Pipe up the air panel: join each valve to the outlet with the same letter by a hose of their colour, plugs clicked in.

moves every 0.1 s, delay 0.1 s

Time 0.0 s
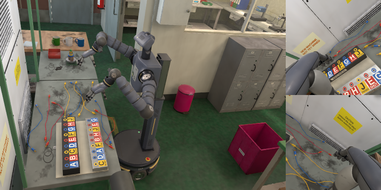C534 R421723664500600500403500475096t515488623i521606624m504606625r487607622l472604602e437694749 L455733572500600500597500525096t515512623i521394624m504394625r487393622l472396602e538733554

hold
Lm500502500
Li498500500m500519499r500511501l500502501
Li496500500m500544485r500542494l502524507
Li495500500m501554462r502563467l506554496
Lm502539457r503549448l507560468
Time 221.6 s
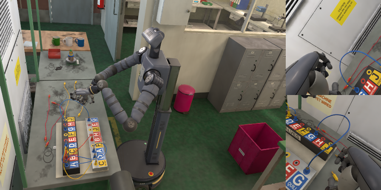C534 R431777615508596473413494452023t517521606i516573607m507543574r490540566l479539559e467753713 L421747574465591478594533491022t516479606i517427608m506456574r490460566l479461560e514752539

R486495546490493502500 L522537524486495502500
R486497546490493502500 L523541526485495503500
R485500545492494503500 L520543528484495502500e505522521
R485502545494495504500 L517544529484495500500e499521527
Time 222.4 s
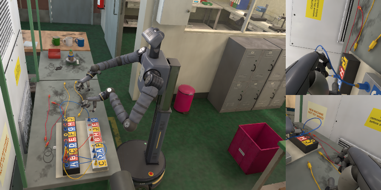C534 R415778656502589455423473443023t517521606i516573607m507543574r490540566l479539559e480747756 L433784600475571434597523489023t516479606i517427608m506456574r490460566l479461560e513771564

R486514542504504509500 L477534534488500486500
R486516542506506509500 L470529532491501484500
R487517540508509509500 L467523528494501484500
R488518539510510510500 L469519524495501485500
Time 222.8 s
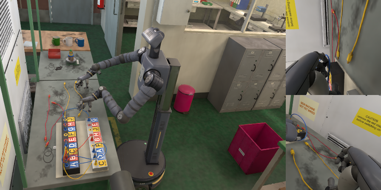C534 R408784672488591461422467446023t517521606i516573607m507543574r490540566l479539559e485746762 L422796612490565425599501487022t516479606i517427608m506456574r490460566l479461560e503771579

R489518535511511509500 L480512515497501491500
R489517532512512508500 L493504506
R490516528513512507500
R491515525513512506500 L500499498501500500500
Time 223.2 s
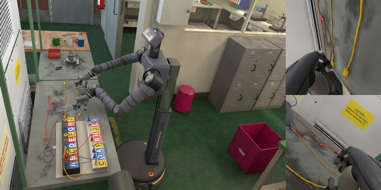C534 R401792690468593483418464455023t517521606i516573607m507543574r490540566l479539559e494751764 L415800617496563423599489487023t516479606i517427608m506456574r490460566l479461560e494767591

R491514524513513505500 L500500498
R491514524514513505500
R492513523514513504500
R492512522514513502500
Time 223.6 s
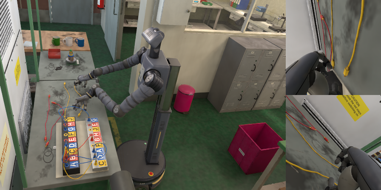C534 R397798700461592505414465463023t517521606i516573607m507543574r490540566l479539559e497757761 L415800617497564423599489487023t516479606i517427608m506456574r490460566l479461560e494767591

R492510521515512500500
R492509520515512499500
R491508520514512499500
R491507520514511498500
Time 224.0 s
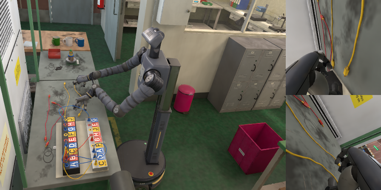C534 R393802710463587531408471473023t517521606i516573607m507543574r490540566l479539559e496762754 L415800617497564423599489487023t516479606i517427608m506456574r490460566l479461560e494767591

R491504520514511496500
R491502519513511494500
R491501519513510493500
R491500519512510492500e479493487
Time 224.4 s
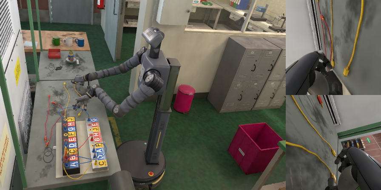C534 R388804721477579557403483485023t517521606i516573607m507543574r490540566l479539559e488763745 L415800617497564423599489487023t516479606i517427608m506456574r490460566l479461560e494767591

R491497519511509491500
R490496519510508490500
R491495519510508489500
R491494519509508488500
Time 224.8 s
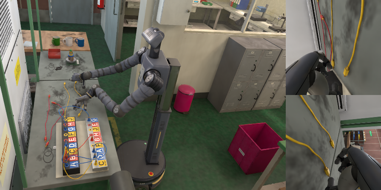C534 R385802729494572569400497495023t517521606i516573607m507543574r490540566l479539559e481760741 L415800617497564423599489487023t516479606i517427608m506456574r490460566l479461560e494767591

R492494515507506490500
R494495511505504492500
R497497506
hold
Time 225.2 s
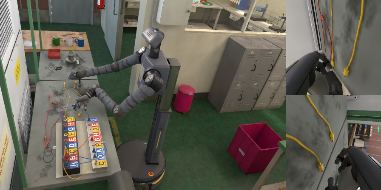C534 R382800735509564576401511503023t517521606i516573607m507543574r490540566l479539559e473755734 L415800617497564423599489487023t516479606i517427608m506456574r490460566l479461560e494767591

R501500501500500500500
hold
R500501500t500502500i500498500 L500501500t500498500i500503500
R500509499t500505500i501495500 L500509500t501496500i500505500
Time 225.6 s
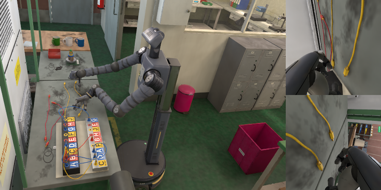C534 R382800736510564576401511504023t517521606i516573607m507543574r490540566l479539559e472755734 L415800617497564423599489487022t516479606i517427608m506456574r490460566l479461560e494767591

R500520499500498500500 L500519499t501496500
R501522499i500495500 L500522499t501497500i501505500e502502500
R500518500t500502500i500495500 L500518499i500505500
R500513500500499501500i500495500 L500513499t500498500i501505500
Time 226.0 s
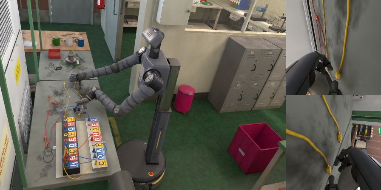C534 R382808735508564577401511502014t517526606i517566607m507543574r490540566l479539559e473757731 L415808616497564423599489487014t517474606i517434608m506456574r490460566l479461560e495768592

R501510499t500502500i500495500 L501511500t500497500i501505500
R501506499t500503500i500495500 L501507500t500497500i501505500
R500504500t501504500i501495500 Lt500497500i500505500
Rt501504500i501495500 L501505500t500497500i500505500
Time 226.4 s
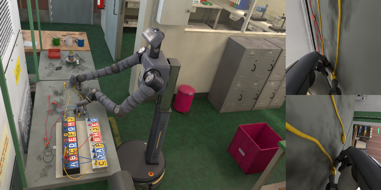C534 R382810735507564577400510501009t517529606i518562608m507543574r490540566l479539559e473757731 L415810616496564423599490487009t517471606i518438608m506456574r490460566l479461560e496769592

R501504500t500504500i500495500 Lt500496500i501505500
R503504500500500504500t500503500i501495500 L503504500501500504500t500496500i501505500
R504504500500500511500t500503500i501495500 L505505499502501511500i501505500
R506504500501500514500t500505497i501494497m500500499r500500499 L506504499503501514500t500499499i500503498
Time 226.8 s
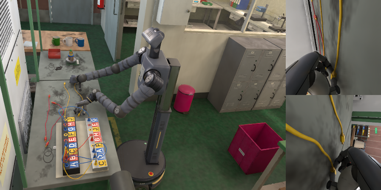C534 R382810735501565576400501501003t517533607i518559608m507543574r490540566l479539559e475759732 L415810617490564424599499486004t517467606i518441609m506456574r490460566l479461560e498770590

R507503500501500515500t502514492i503485490m500500497r500500497l501501498 L507503498503500514500t502490495i503512493m500500498r500500498l500500498
R505500501501500510500t504522486i505479483 L504500499502500510500t503481489i504519487m500500497r500500497
R502497501i505479484m500500497r500500497l501500497 L502497499t504478487i504522484m500500497r500500497l501500497
R500497501t504523486i505477483m500500497r500500497l500500498 L500497499m500500497r500500497
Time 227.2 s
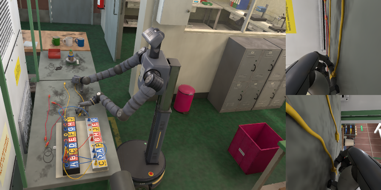C534 R383810735492564577401487501001t518534606i519558608m507544571r490540563l479540557e480762736 L417810616480564426598514486002t517466606i520442608m506456572r490460564l479460558e501772588

Rt502520488i504479486m500500497r500500497l500500498 Lt503479487i503520486m500500497r500500497l501499498
Rt501517490i504483489m500500497r500500497l500500498 Lt502483490i503517490m500500497r500500497l500500498
R500499500t500512493i502487493m500500497r500500497l501501498 Lt502488493i502513493m500500497r500500497l500500498
Rt500511493i502489493m500500497l500501498 Lt502489493i502512493m500500497r500500497l500500498
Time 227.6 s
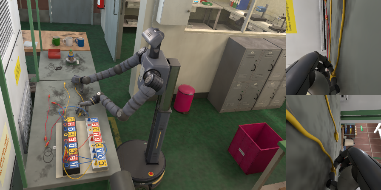C534 R383809735492564577401487501001t519534607i519557608m507544567r490540560l479539554e480762736 L416809616481564426598514486002t517466607i519443608m506456568r490460560l479460555e502772587

Rt500511494m500500497r500501497l500501498 Lm500500497r500499497l500499498
hold
Rm500501498l500501498 Lm500499498l500499498
Rr499501499 Lt501490494m500499498
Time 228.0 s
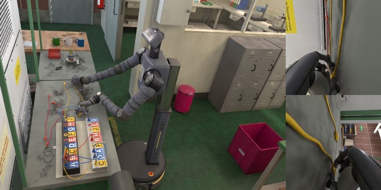C534 R383809735492564577401487501002t518534606i518557608m507544564r490541557l478541552e480761736 L416809616481564426598514486001t518466606i523443608m506456564r490459557l478459552e502772587

R500500500500500496500t500505497i501495497r500501500l500501500 L500500500499500495500t501495498i498506497m500500499
R500501500499500488500t500499500i500500501m500499501r500500501l500499501 L500501500497500488500t500501500i499500500m500501501l500501501
R499501500499500484500t500498500i500502500l500499501 L499501500497500485500t500502500i501499500
R499501500499500485500t500497500i500503500 L499501501497500485500t500503500i501497500l500500501
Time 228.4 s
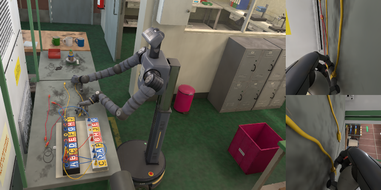C534 R383810735500564577400498501003t518533607i518558609m507544564r490541557l478541552e478760735 L417810616488564424599502486003t518467606i522443609m506456564r490459557l478459552e500771588

R500501499499500490500t500496500i499504499 L500502501498500489500t500504500i501496500
R500501500t500495500i499507499m500500503r500500502l501500502 Lt500506500i500491500m500500503r500500502l501500502
R500501501500500499500t499498500i499505500m500500506r500499504l500500503 L501504500t500504500i498490501m500500506r500500504l501501504
R499501500m500500506l500499503 Lt499500500i496490501m500500506r500501503l500501503
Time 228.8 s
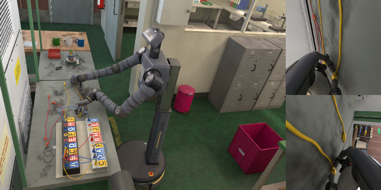C534 R384810735507564577401510501011t518528606i518564608m507543566r490541559l478541553e475758732 L417809616496564423599490486010t518473606i522439607m506456566r490459558l479460554e497769591

Rm500500506r499501504l501498503 Lt500498500i496493501m500500506r500501505l500500503
Rr500501504l501498503 Li496496501m500500504r500500504l500500502
Rm499500503r500500504 Li496498500
Ri500501500r500500502l500500502 Li498500500m500500501r500500502l500500502
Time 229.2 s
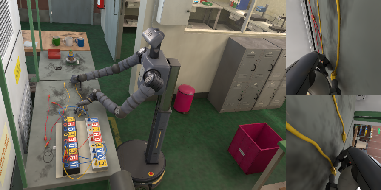C534 R383810735507564577401510501011t517528606i517565608m507543573r490541564l479538557e475758732 L417810616496564423598489486013t518472606i517431608m506457573r491460564l478460557e497770591

Rt500505500i501495500r500500502l500501502 L500501500t500496500i500504500m500500501l501501502
R500503500 L500503500
R500504500i500495500 L500505500i501505500
R501505500t500502500i500494500 Li501505500
Ri501494500 Li501505500
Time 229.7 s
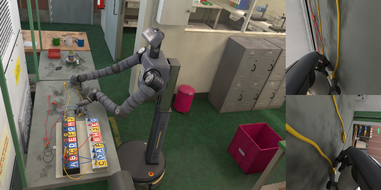C534 R383810735507564577400510501005t517533607i518562608m506543574r490541566l479539560e475758732 L416810616495564423599490486008t518468606i517433608m506457574r491460566l479461559e497770592

Rt500502500 Li501505500
R502505501500500500500t501503498i501495497r500500499 L502505499500500500500t500499500i501505500
R503505501500500506500t502512492i503486491m500500498r500500497l500500498e506503507 L503504499501500506500t500498500i501505500
R505505500501500512500t503520487i505479485m501500497l501500497e512506511 L505504499502500512500t500498500i501505500
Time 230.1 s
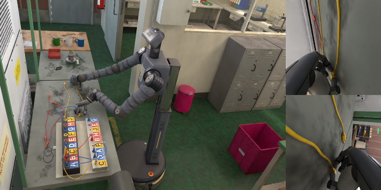C534 R383810735506564577400509501002t517534607i518560608m506543574r490541566l479539560e475758732 L416810616495564423599491486006t518467606i518437608m506457574r491460566l479461559e497770591

R506504500501500515500t503522486i505478484m501500497r500500497 L506503499503500515500t500498500i501505500
R506502500501500514500t504523486i506477484m500500497r500500497l501501497 L505502498503500514500t501498498i501505498
R504500500501500508500m500500497r500500497 L503499499502500508500t502489493i502513492m500500497r499499498l500500498
R502498500t503523485i505477484m500500497r500500497l500500498 L501497499t504481488i504520485r500500497
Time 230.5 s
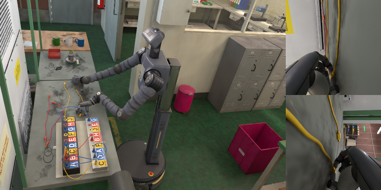C534 R384810735493564577401488501002t518534606i518560608m507543570r490541562l479540556e480761737 L418810616482564425598511486002t517465606i518439609m506457574r491460566l479461559e502773588

Rm500500497r500500497l500500498 L500497499t503480488i504519487m500500497r500500497l501500497
R500500501500500500500t502521486i505480486m500500497l500500498 Lt502482490i503516491m500500497r500500497
Rt501518489i504483489m500500497r500501497l500501498 Lt501487493i502512494m500500497r500500497l501499497
Rt500517489i503484490m500500497l500501498 Lt500489494i501510495m500500497r500500497
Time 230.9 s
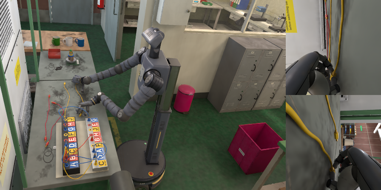C534 R385809735492564577401486501001t519534607i518558608m507543566r491541559l479540553e481761738 L418809616481564426598513486001t518465606i519441607m506457570r490460562l480461556e503773587

R500500500t500513492i503488493r499501498l500501498 Lm500500497r500500497l500500498
Rt499511493i502490494m500501498 Lm500500497r500499497l500500498
Rt500510494i499490494r499501499l500501499
Rt501509495m500501500 Lt501489494m500500497l500499498
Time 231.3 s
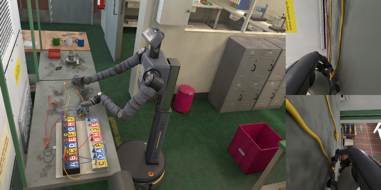C534 R385809735492564577401486501001t518535606i524557608m507544563r490542556l478541551e481761738 L418809616481564426598514486001t518465606i518441608m506457566r491460559l479460553e503773587

R500500500500500494500t501504498i501495498 Lm500499498r499499499
R499501500499500487500t501500500i504500500m500499501r500499500l500499500
R499501500499500484500t500499500i504501500
R500501500499500485500t500497500i503503500 Lm500499499r500499499l500499499
